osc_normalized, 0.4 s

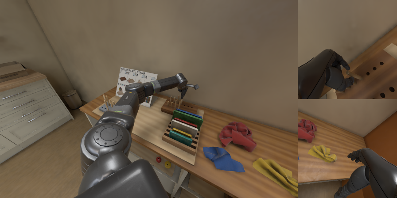R 503 -189 312, 0 0 -100, 100 0 0, 96, tips 15 -12 123, 21 106 124, 4 106 125, -13 107 122, -28 104 102. L 616 515 142, 5 5 -100, -91 -42 -7, 11, tips 15 -28 124, 16 -64 125, 6 -44 67, -10 -41 60, -22 -41 54. Base. Head 60 36. Camera 47 77 612, 40 70 -59, 86 -51 -2

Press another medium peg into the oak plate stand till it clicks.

[0.000, 0.000, 0.000, 0.000, 0.000, 0.000, -1.00, 0.000, 0.000, 0.000, 0.000, 0.000, 0.000, 0.000, 0.000, 0.000, 0.000, 0.000, 0.000, 0.000, 0.000, 0.000, 0.005, 0.003, 0.137, -0.009, 0.014, 0.000, 0.80, 0.000, 0.000, 0.000, 0.000, 0.000, 0.000, 0.000, 0.002, 0.032, 0.004, 0.010, 0.017, 0.000, 0.003, 0.016, 0.000, 0.000, 0.000, 0.000, 0.000]
